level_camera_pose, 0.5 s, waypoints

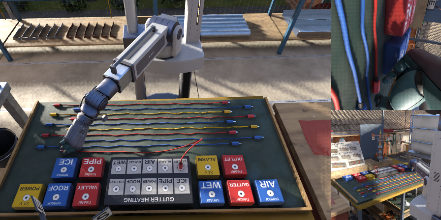R -400 807 479, -79 60 -11, 17 4 -98, 8, tips 15 29 122, 15 67 123, 6 36 87, -8 31 78, -18 32 70. Base. Camera 849, 0 77 64, 100 0 0
R400702370421560489517504402008t500500500i500500500m500500500r500500500l500500500 B500500500

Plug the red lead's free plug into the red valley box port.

R400706370421560490516504401007t499501500i501500500r500500499
